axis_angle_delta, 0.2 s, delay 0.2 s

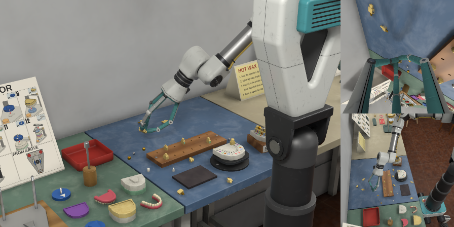R 647 1 58, 34 49 -81, -94 23 -25, 1, tips 0 0 197, 9 4 199, -10 1 198. Base. Camera -753 879 869, 74 -52 -42, -58 -82 -1

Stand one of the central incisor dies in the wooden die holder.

position: -2.6 -1.2 0.3; rotation: 0.34 0.82 -0.45 14.2; gripper: 0.0; thumb: 0.0 0.2 -0.2; index: -1.1 -0.5 -0.4; middle: 1.1 -0.2 -0.3
base: 0.0 0.0 0.0
